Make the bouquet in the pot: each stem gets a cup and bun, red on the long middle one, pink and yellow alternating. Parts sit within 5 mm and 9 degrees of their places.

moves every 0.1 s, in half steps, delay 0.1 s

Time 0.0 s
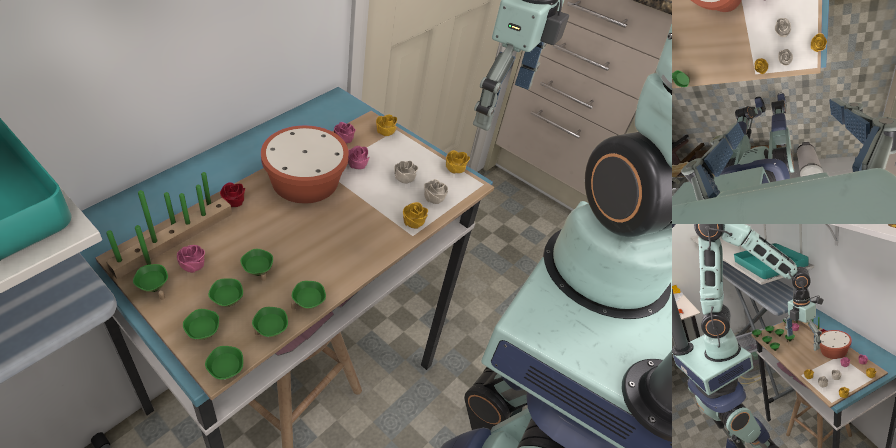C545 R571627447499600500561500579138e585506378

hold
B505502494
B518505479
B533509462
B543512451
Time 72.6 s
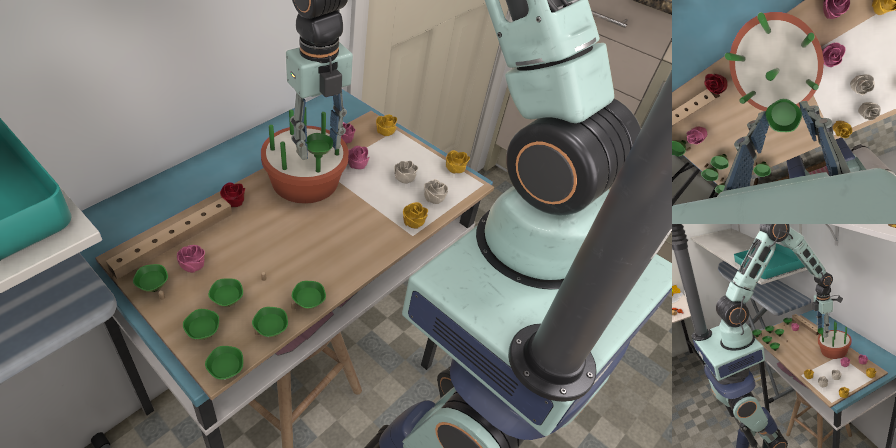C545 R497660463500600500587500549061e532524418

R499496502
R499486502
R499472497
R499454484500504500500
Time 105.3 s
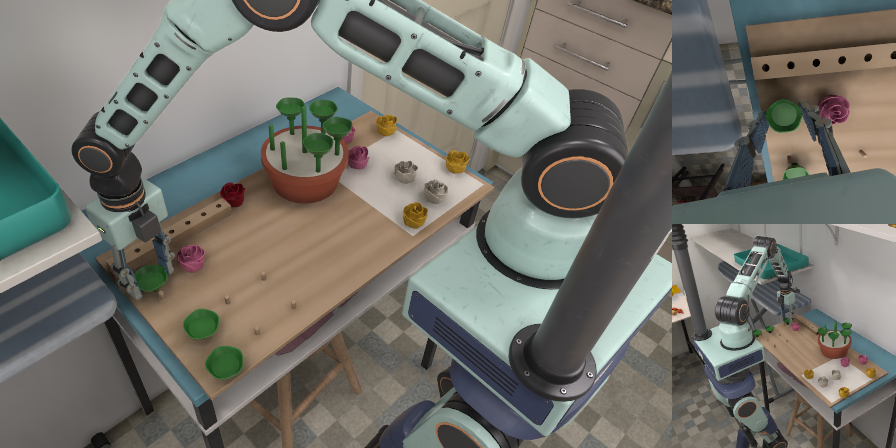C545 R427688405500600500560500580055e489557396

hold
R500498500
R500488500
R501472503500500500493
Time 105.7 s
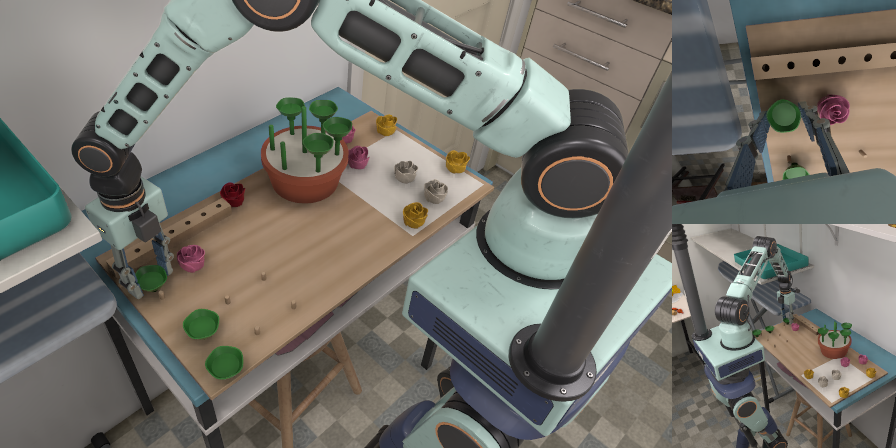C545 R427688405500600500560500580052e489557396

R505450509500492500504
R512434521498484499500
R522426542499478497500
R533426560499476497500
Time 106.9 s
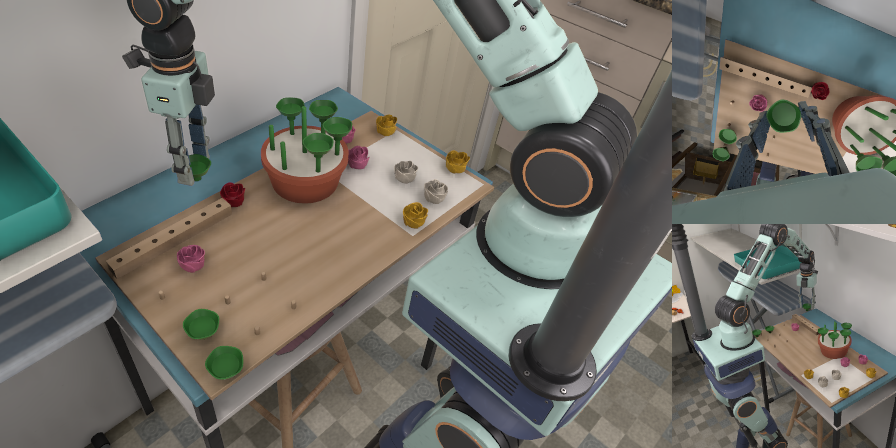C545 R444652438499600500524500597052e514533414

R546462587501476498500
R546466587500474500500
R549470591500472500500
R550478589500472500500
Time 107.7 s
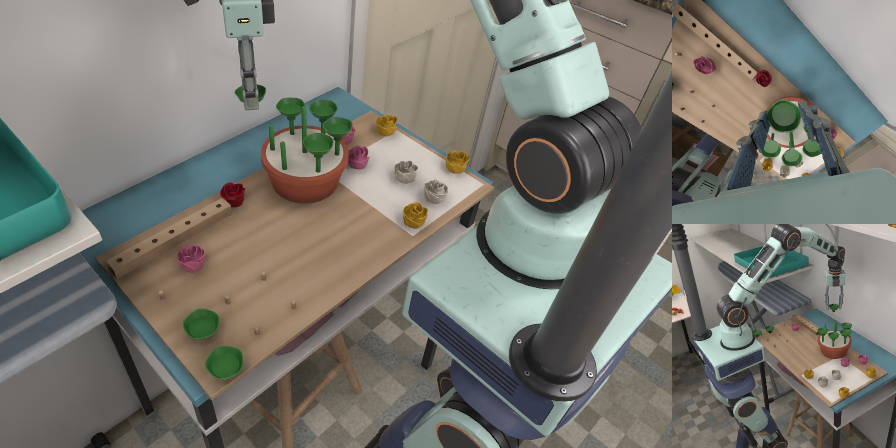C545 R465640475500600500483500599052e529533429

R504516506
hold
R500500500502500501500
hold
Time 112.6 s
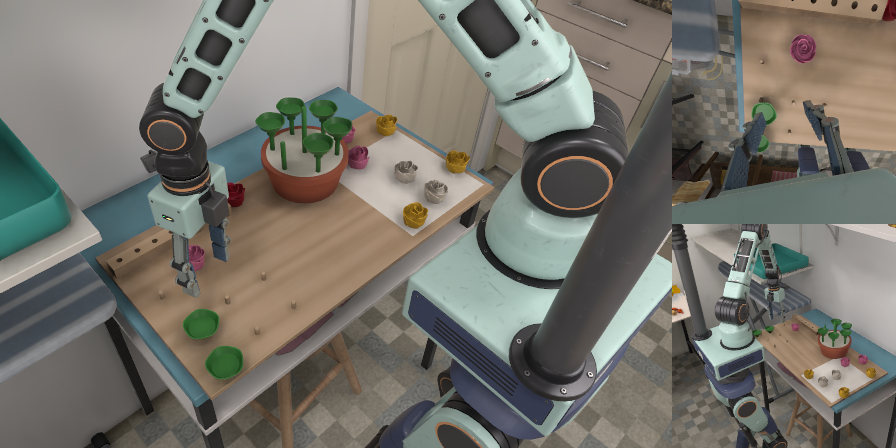C545 R454671393500600501546500589068e506531390

R492540458500516500500
R494528479499512502500
R498514495
hold
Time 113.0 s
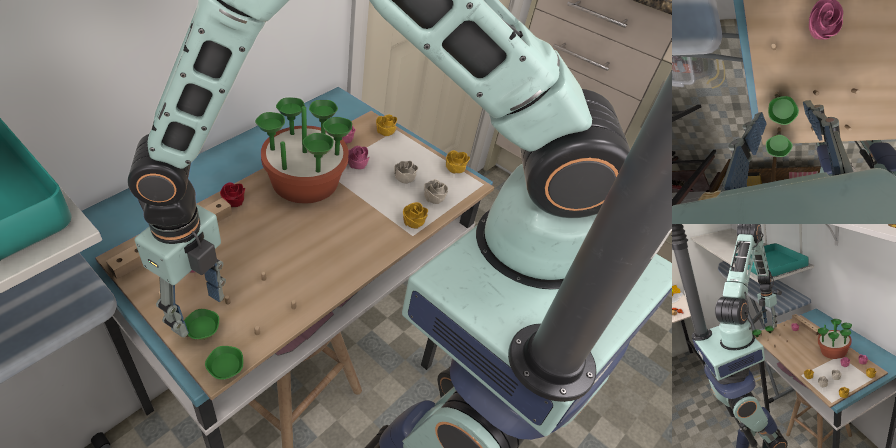C545 R452680383500600501557499582068e500537383

hold
R500498500500500500500
R500500500
R501506498
R502514496
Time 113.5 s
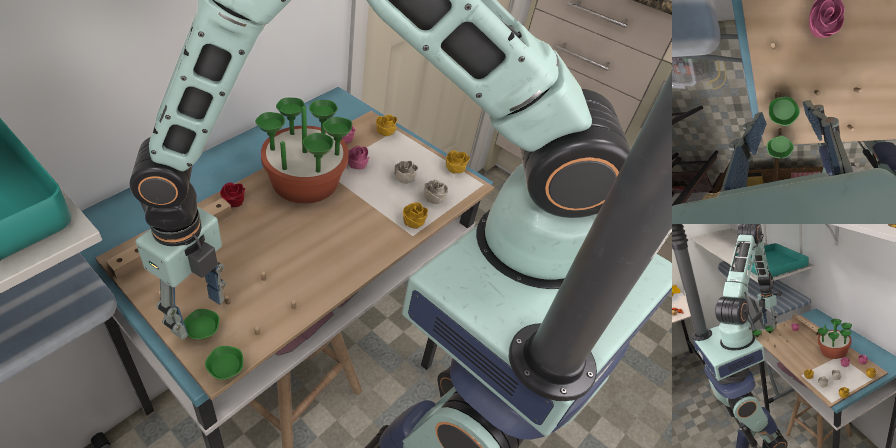C545 R452680383500600500558500582068e499537384

R502524496
R501530498
R502528501
R502518501
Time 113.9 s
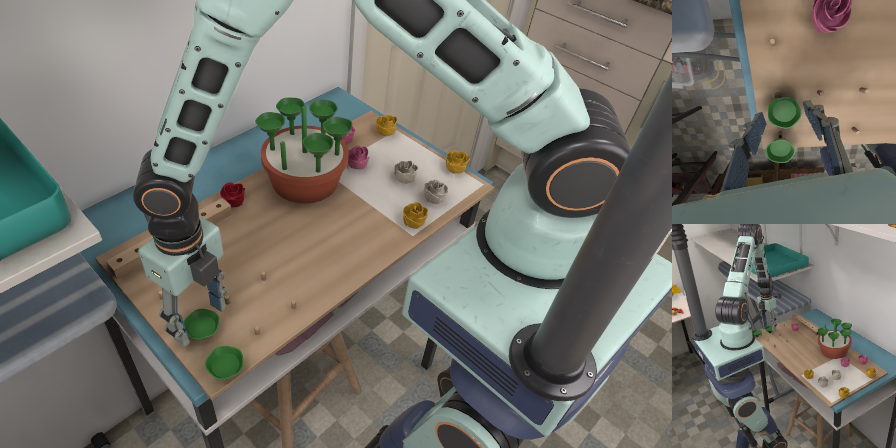C545 R452685382500600500557500582068e497540383

R500510500
hold
hold
R500498500500500500477
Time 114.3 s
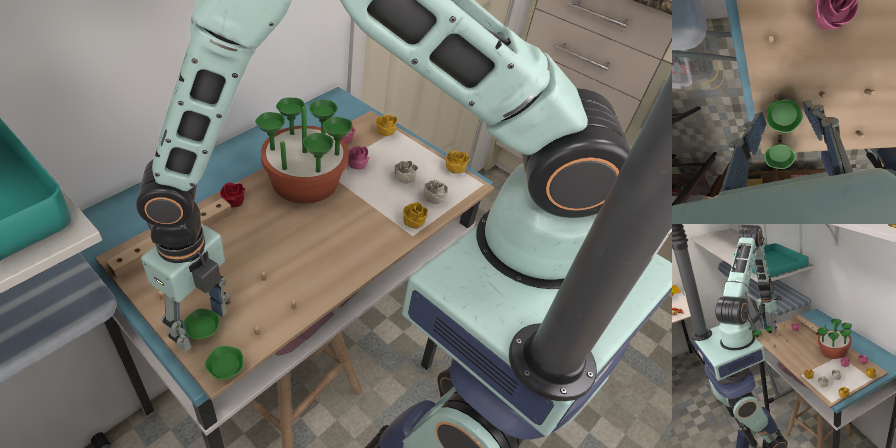C545 R452688382500600500557500582068e495542383

hold
hold
hold
hold
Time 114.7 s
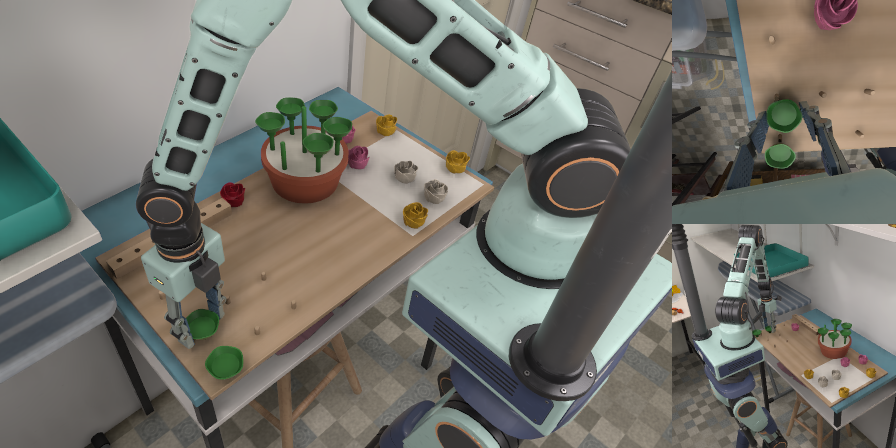C545 R452688382500600500557500582055e495542383

hold
hold
R500488500
R502476501
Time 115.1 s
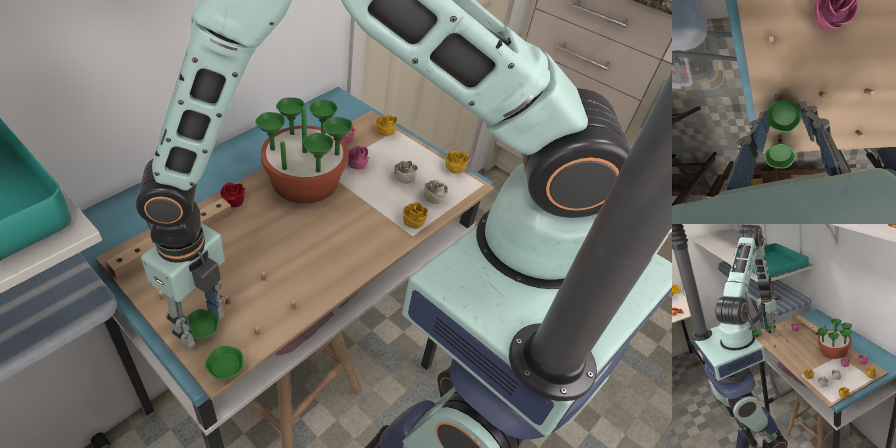C545 R452688382500600500557500582051e495542383

R502468505
R505464513
R508454535
R515446556498502499500
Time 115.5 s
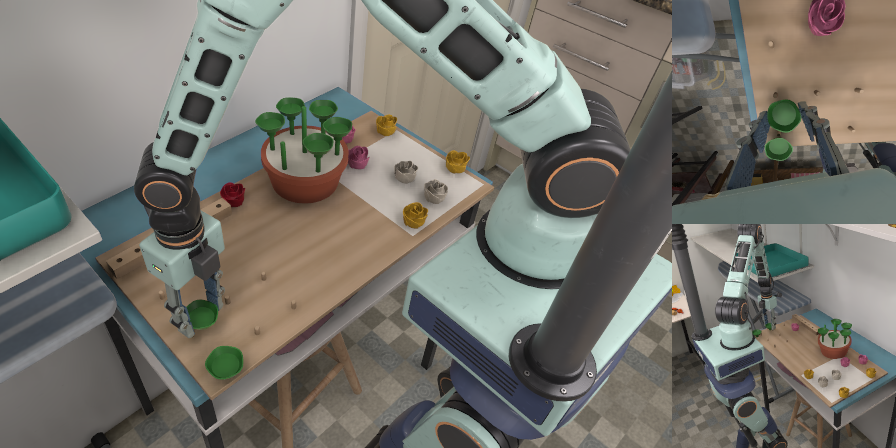C545 R453681384500600500557500582051e499537384

R521444570
R524444578
R523446585
R525448586501502498500
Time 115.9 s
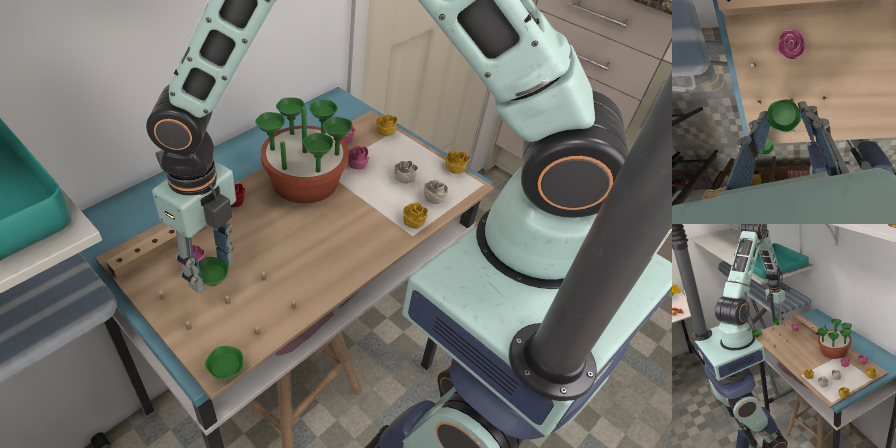C545 R457669398499600500558501581051e509529393

R525450586
R524450587
R524452592
R525456590
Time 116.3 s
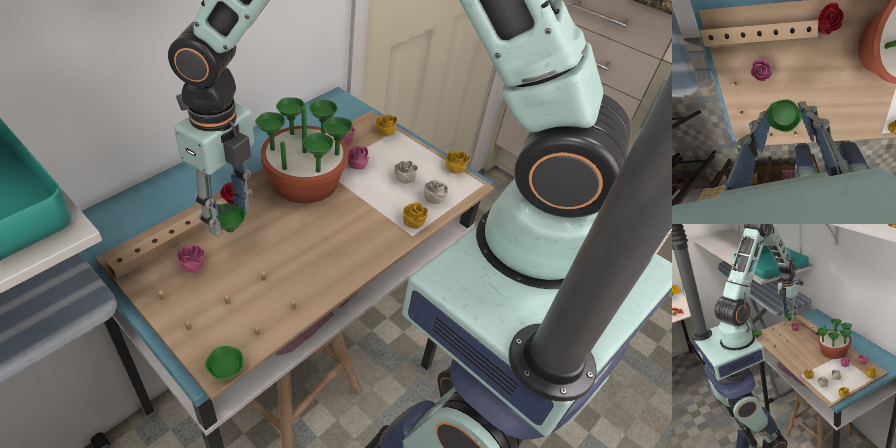C545 R462657417500600500559500581051e519523400

R527456591500502500500
R525458590
R526462593
R528466594
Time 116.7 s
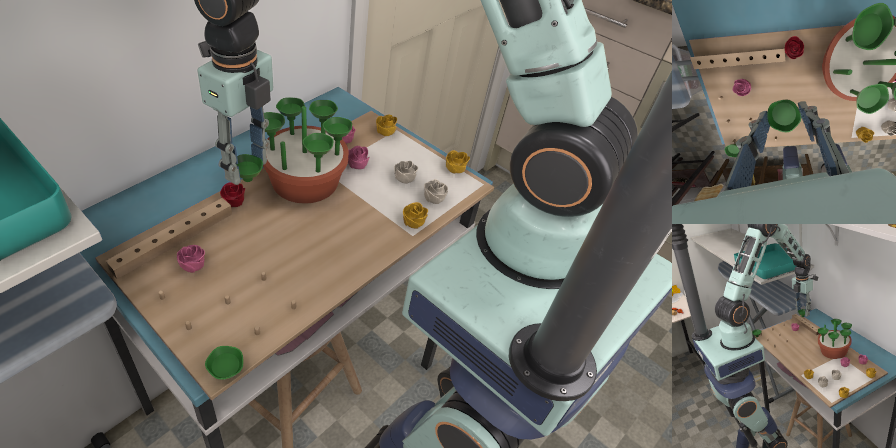C545 R468648437499600499559501581051e526521406

R529470596
R528476594501502498500
R525490586
R520504574
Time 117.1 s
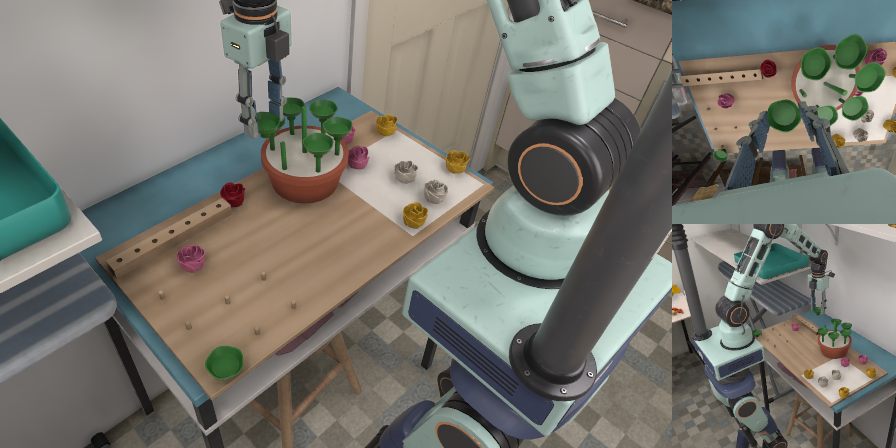C545 R474641458500600499560501580051e530522413

R512516548
R507520521502502501500
R503514504
R500504500
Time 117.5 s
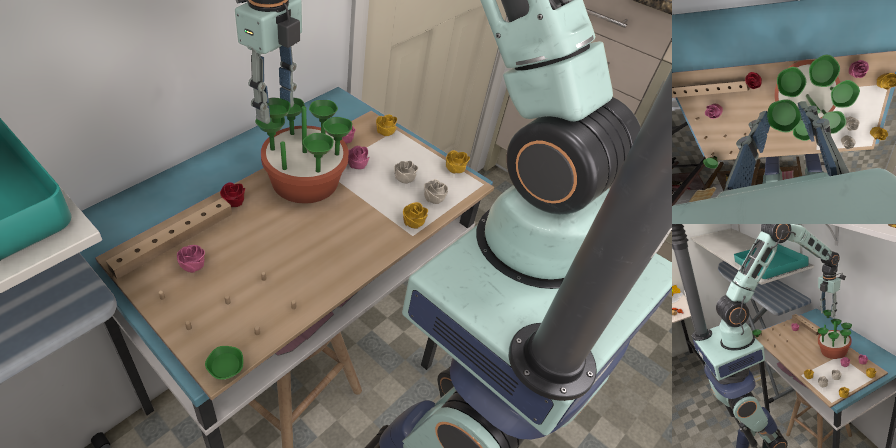C545 R477643469500600499560500580051e530525419

hold
hold
R504510493
R509520486
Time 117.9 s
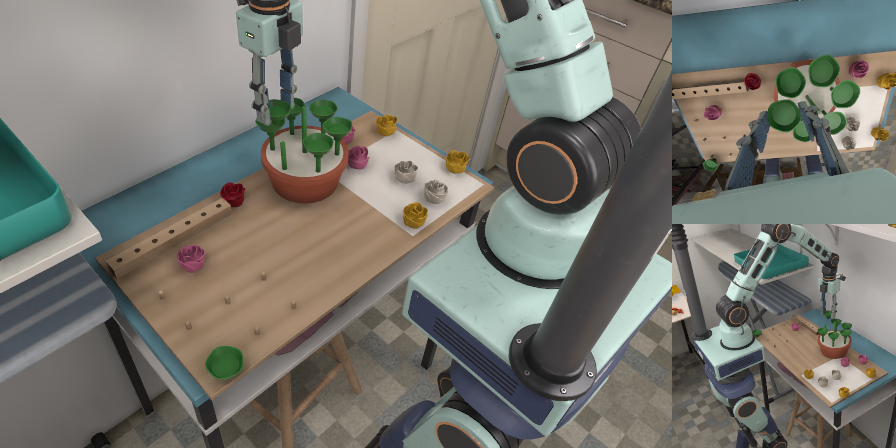C545 R477644469500600500561500580051e530525419

R511530483
R512534484
R507532490
R503528495
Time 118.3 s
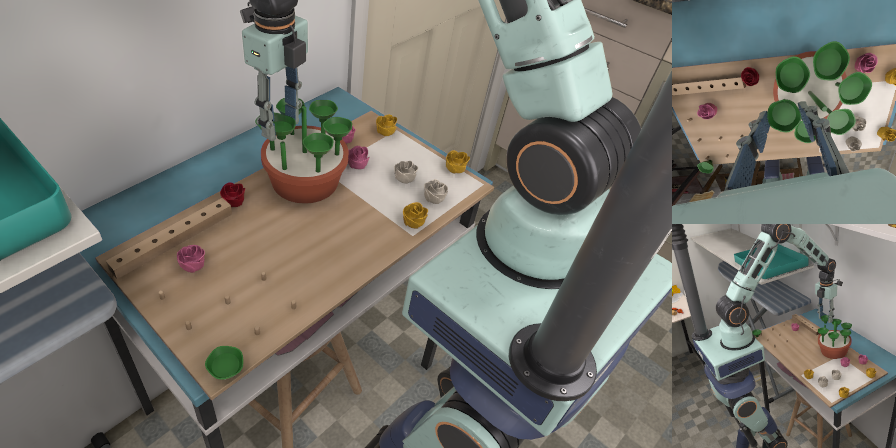C545 R479650466500600500561500580051e529526419

R501524498
R500522500
R500524500
R501528498
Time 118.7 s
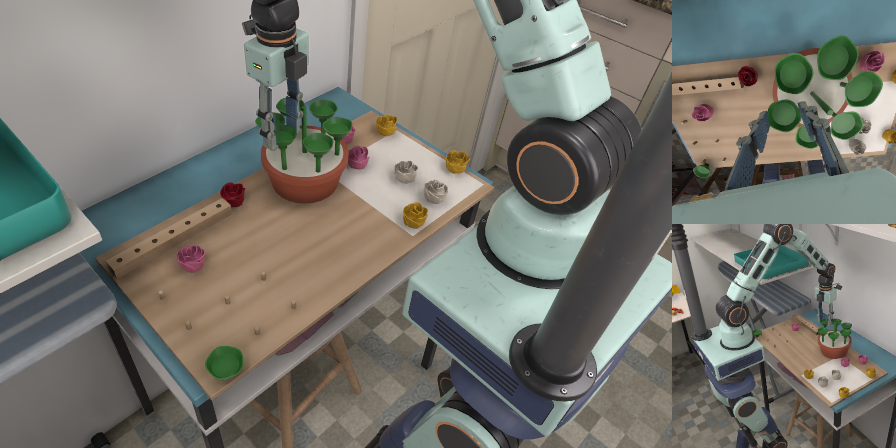C545 R480656465500600500561500580051e528528421

R501528498
R501526498
R501526498
R501520498498498499504
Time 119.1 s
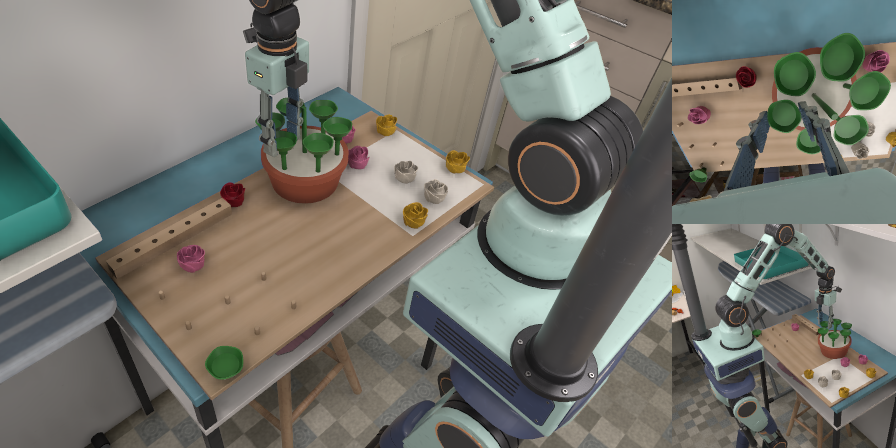C545 R479659465500600501561500580052e526529422

hold
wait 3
R503510499
R503504499498502499512
hold
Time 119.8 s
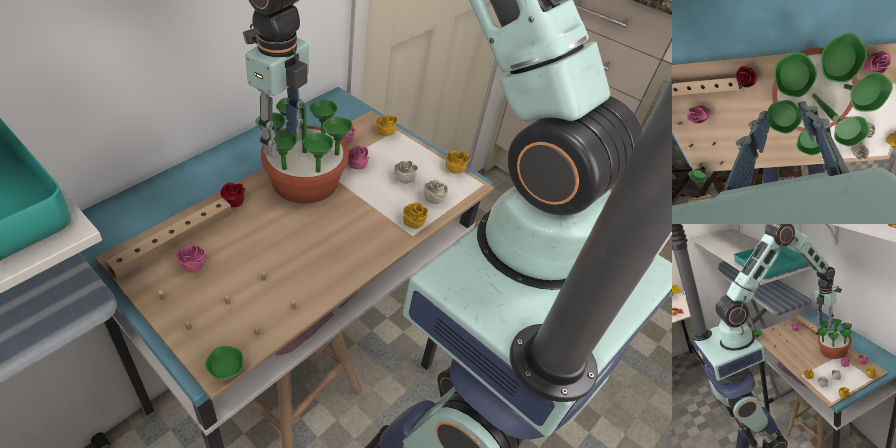C545 R479659465500600500560500580051e526529422

R501504498500500500500
hold
R500494500
R499484502
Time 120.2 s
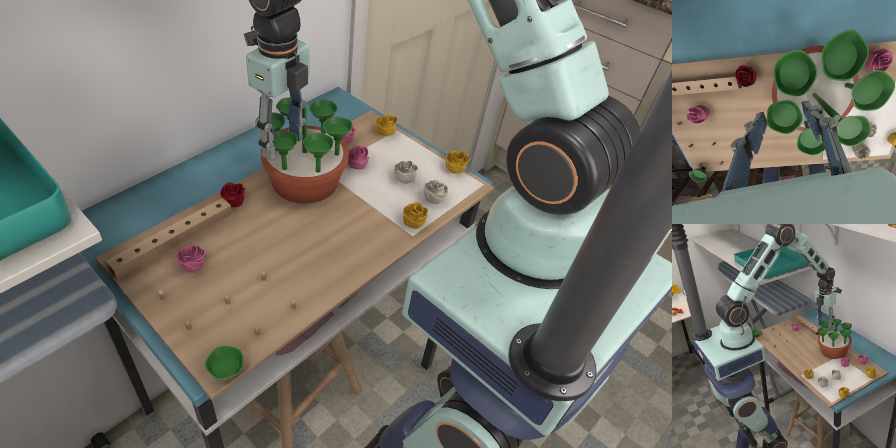C545 R480660465500600500560500580064e527530423

R499470502
R500448500
R500432500
R504434502500496500500
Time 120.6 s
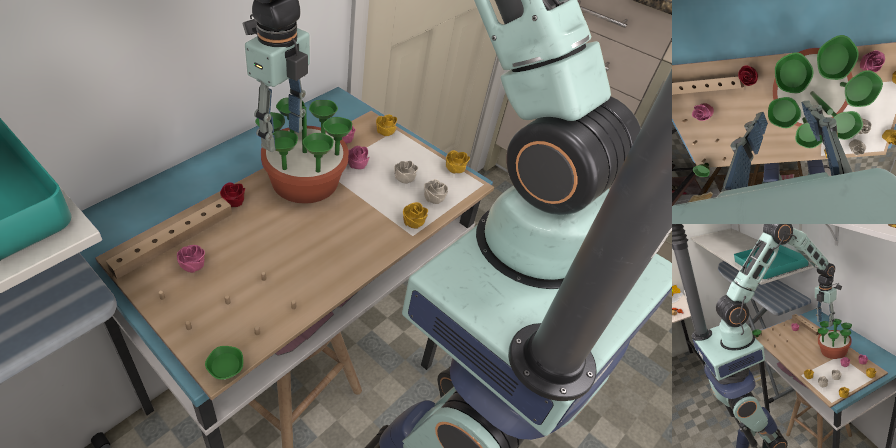C545 R480653465500600500560500580064e529526420

R510448507502490501497
R529460523504480506500
R549468537505470509500
R566478552504466511500
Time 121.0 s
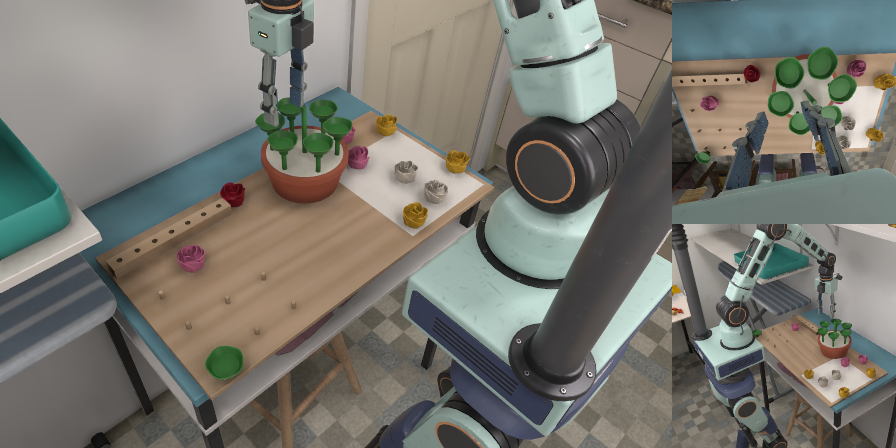C545 R483641467497600502553500585061e536521416

R578492560504464511500
R580506564504464511500
R581518562503466512500
R579532561503464512500
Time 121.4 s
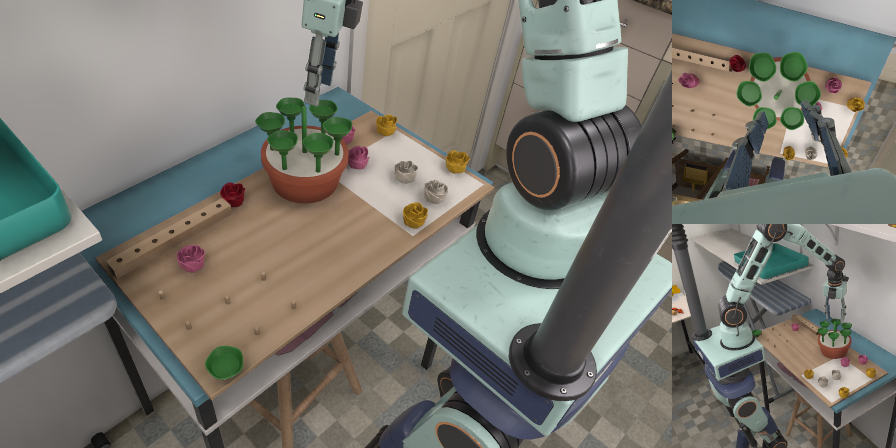C545 R499639480488599503529500596061e548518420

R577546557503464512500
R560564545501466512500
R542578532500472509500
R523588518502482505500
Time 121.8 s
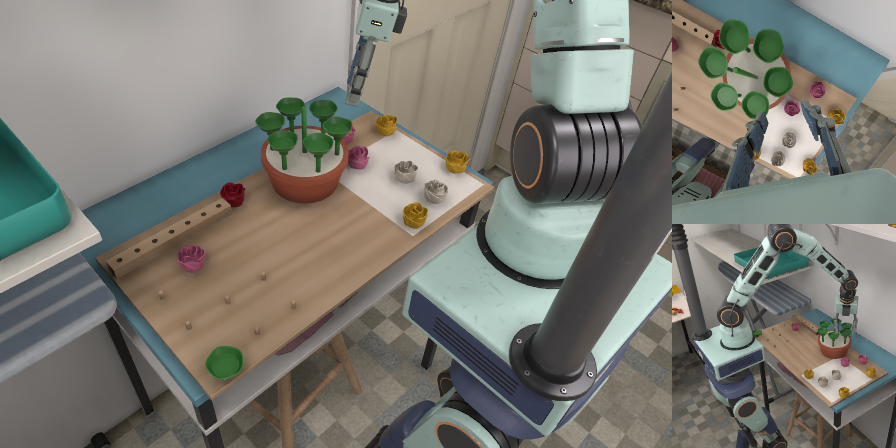C545 R514648492478598500504500600061e561524432

R508594506501492503500
R499592497
R499588497
R500566500
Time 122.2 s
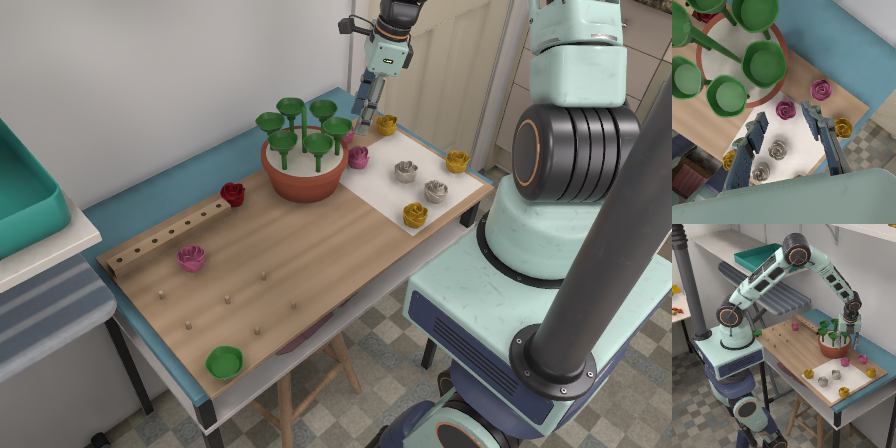C545 R517668494476597498495501600061e563536444

R500540500
R500518500
hold
hold
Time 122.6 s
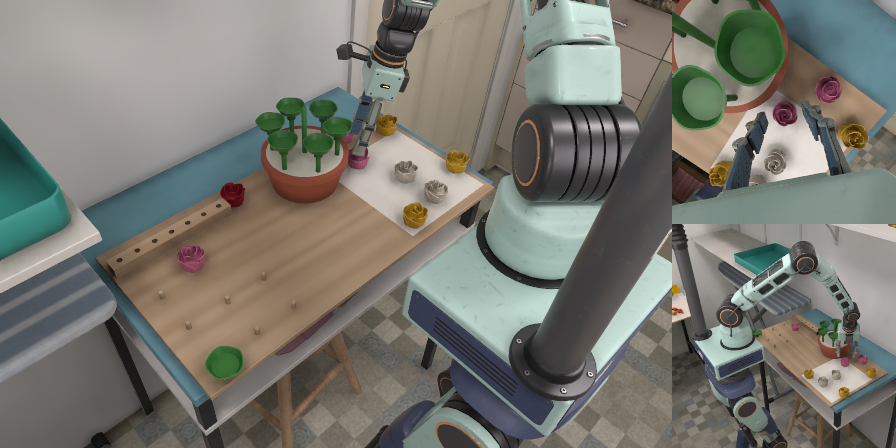C545 R517678494476597498495500600061e563542449

R504508497
R504520495
R504532497
R501538498
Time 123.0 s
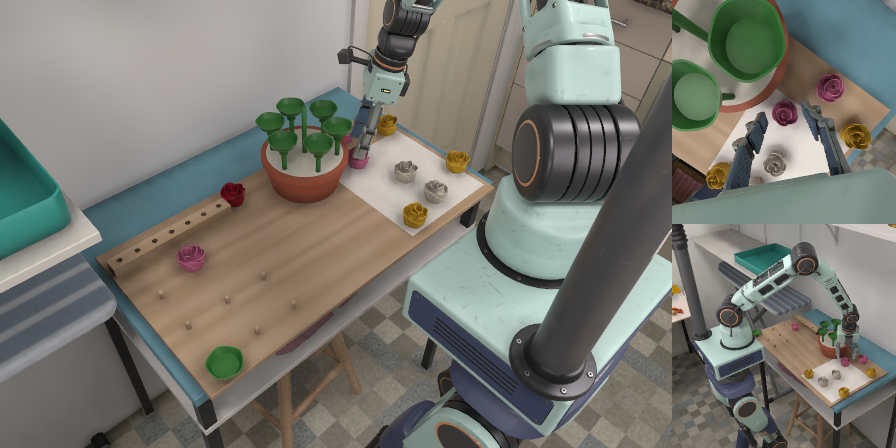C545 R518681494476597499495500600061e563543450

R500534500502498501500
R500526500
R500514500
hold
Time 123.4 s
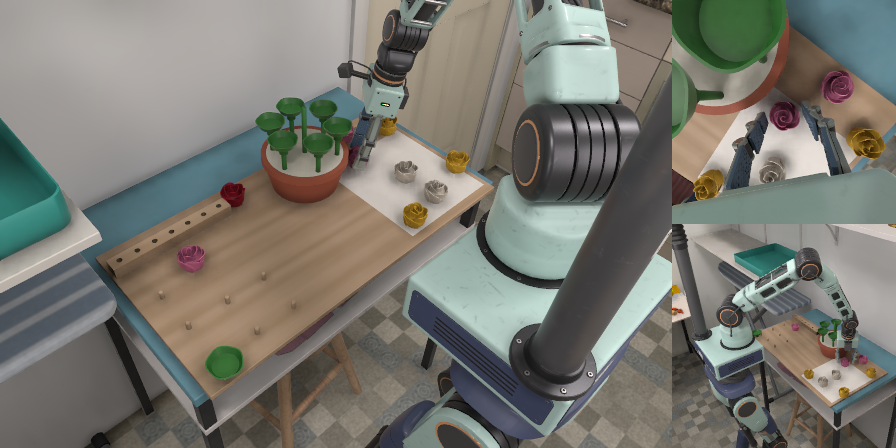C545 R518688494476597499494500600061e563548453

hold
R500498500500500500478
hold
hold
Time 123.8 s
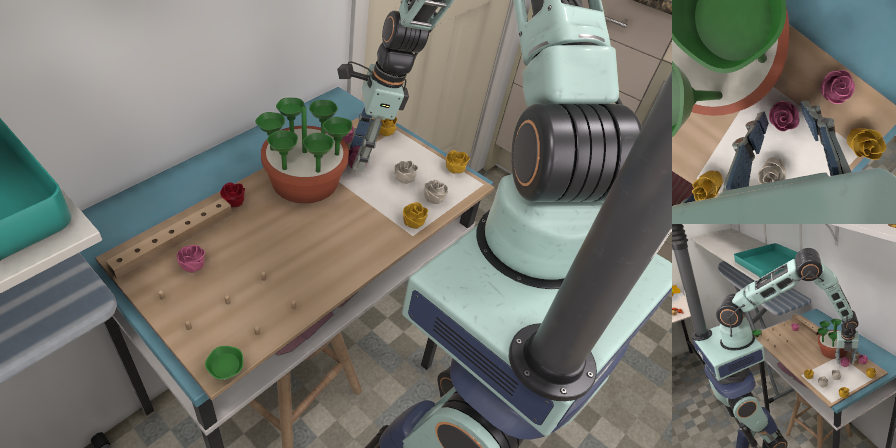C545 R518688494476597499494500600057e563548453

hold
hold
hold
R500498500
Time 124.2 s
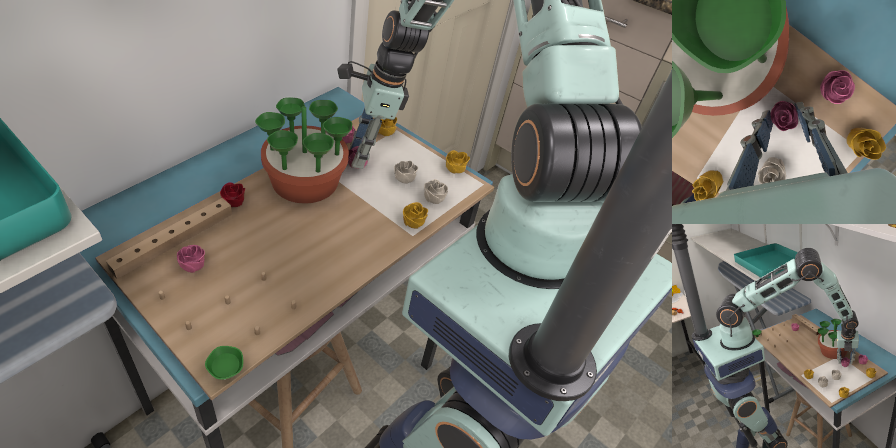C545 R518688494476597499494500600042e563548453

R500488500
R500474500
R500448500
R500426500
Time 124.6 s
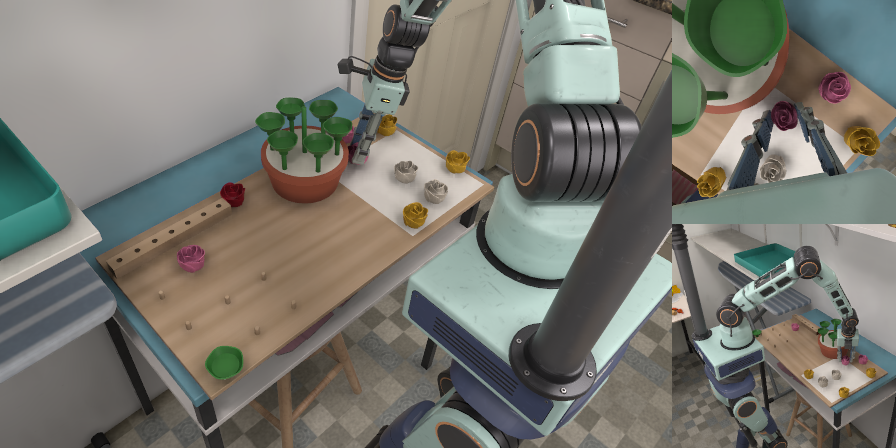C545 R518684494476597499494500600040e563546452

R500410500
R500402500
R498398499
R495400493
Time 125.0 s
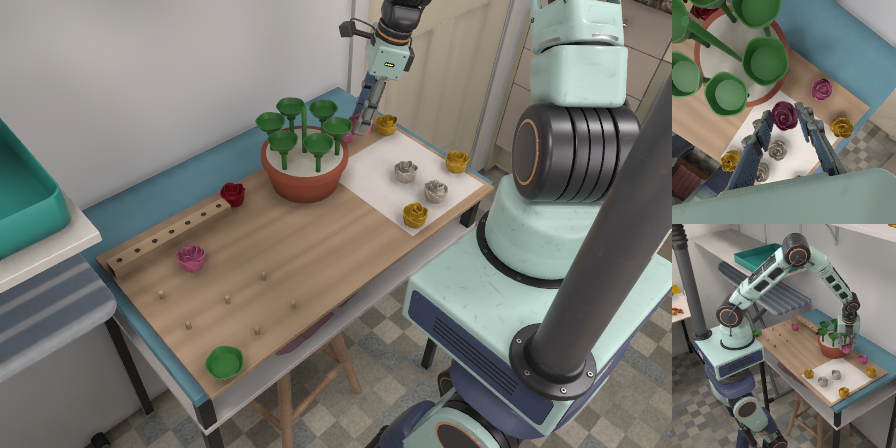C545 R518664494476597499495499600040e565534443

R484404479498496499500
R474412463498494499500
R461426448500492500500
R451444436500492500500
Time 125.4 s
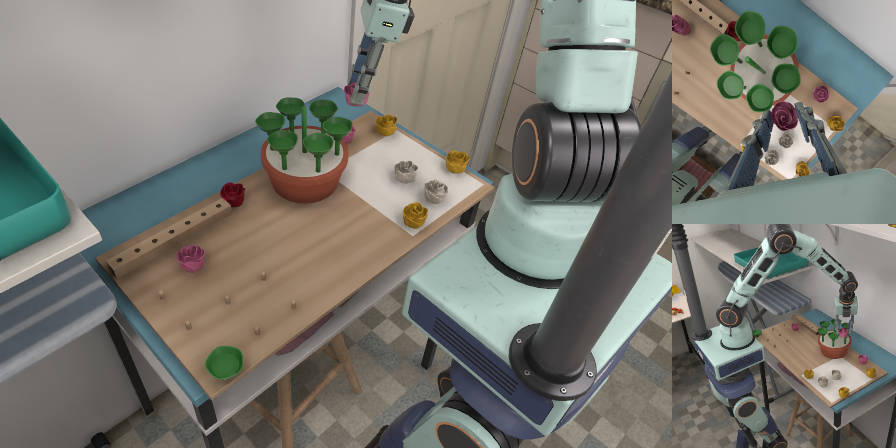C545 R514644488476597499492499600040e564523431

R445462426498492499500
R444478424497492501500
R446500427499490502500
R456516439500492500500
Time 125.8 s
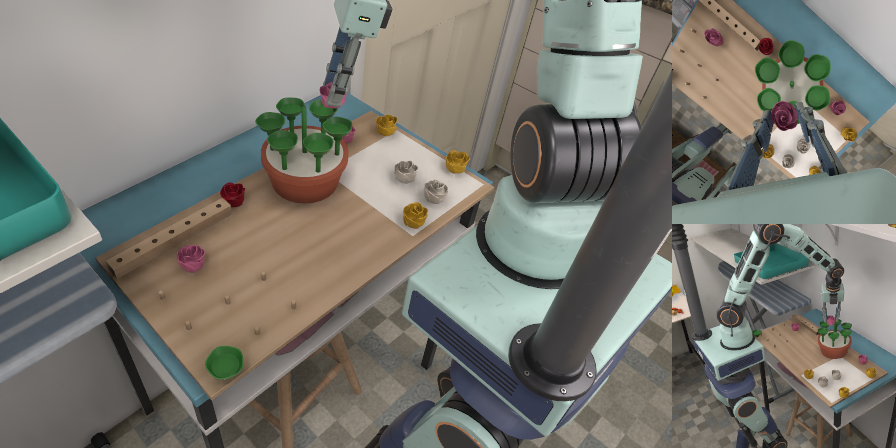C545 R502637471476597497485500599040e561516419

R469524458500494500500
R485522480499496502500
R498514495497498501500
hold
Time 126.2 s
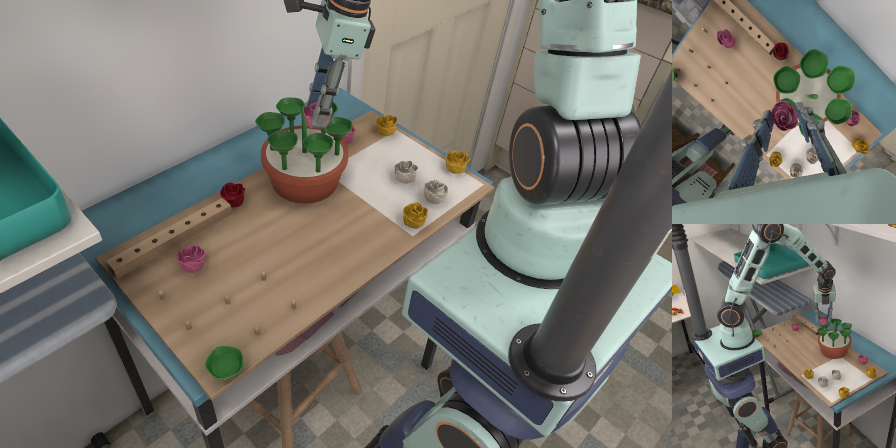C545 R496641464476597496481500598040e558516418

hold
hold
R500508500
R500520500
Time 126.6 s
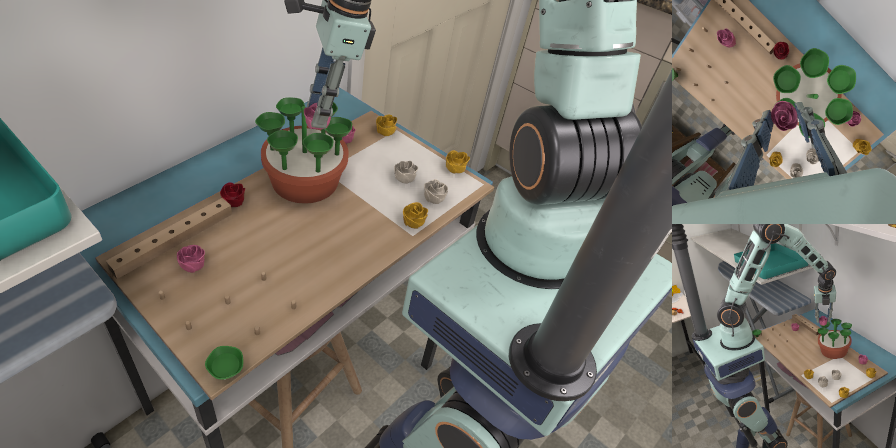C545 R497641464476597495481500598040e558516419

R503534499
R504542500
R503542499
R501534498
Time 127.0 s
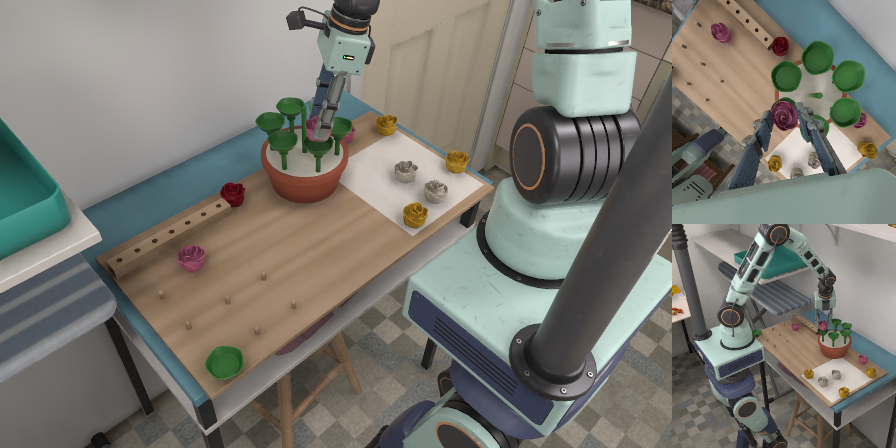C545 R497649464476597495481500598040e557519423

R501524498
R500514500502500501515
R500508500
R500502500
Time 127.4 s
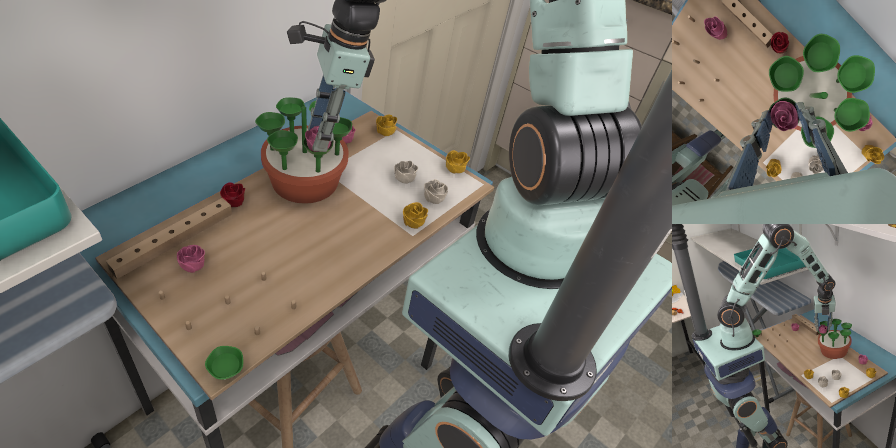C545 R497654464476597496481500598044e556521426

hold
hold
hold
R500488500
R500474500
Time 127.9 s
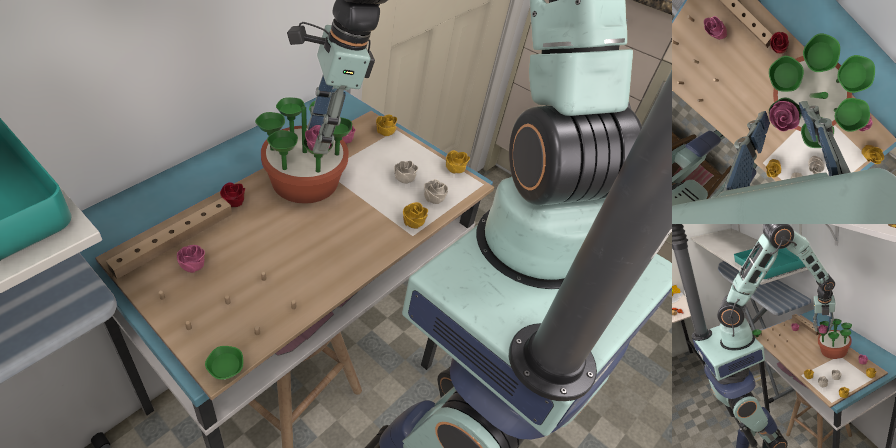C545 R497654464476597496481499598056e556521427

R504454500501506498500
R512444497500512496505
R532458489499522493500
R553482483500530491500
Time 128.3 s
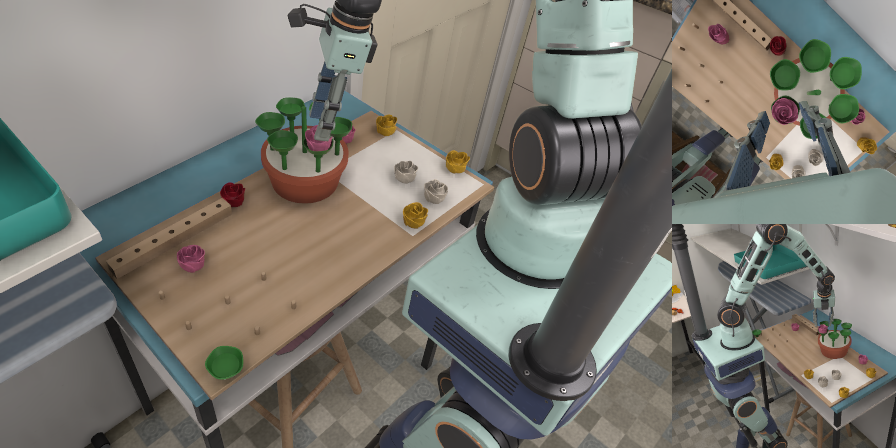C545 R498645463477597497485499599056e557516420

R570510479501532489500
R578530476499532488500
R581546475499532488500
R581556475498532490500
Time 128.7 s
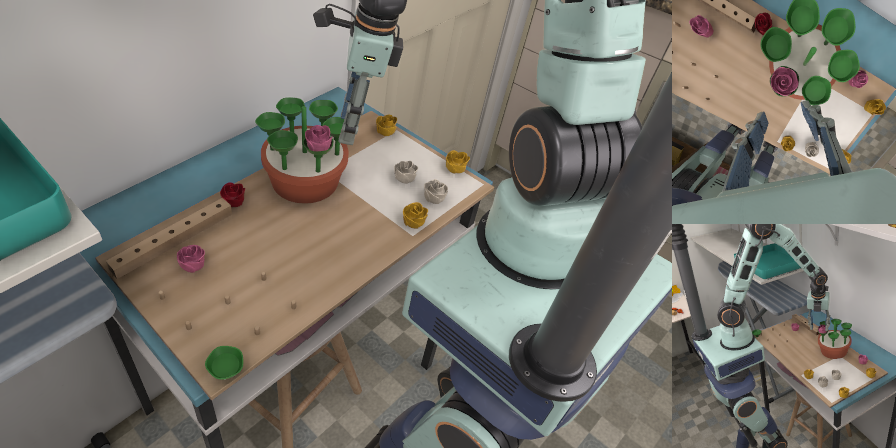C545 R512646459484599502509500600061e558512411

R577560475498530490500
R574564476498530490500
R571568477496530489500
R568570480495528491500
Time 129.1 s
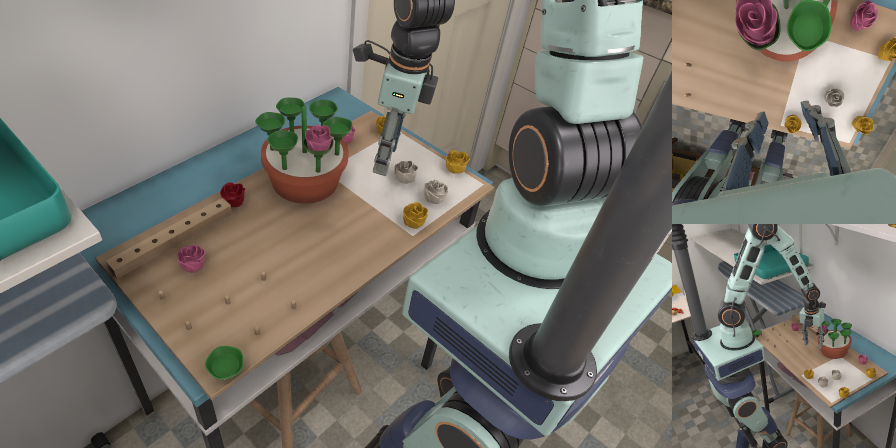C545 R529659454491600503532500595061e558514414

R558568482495526491500
R548564483497526492500
R529548490499520493500
R513530495498512495500
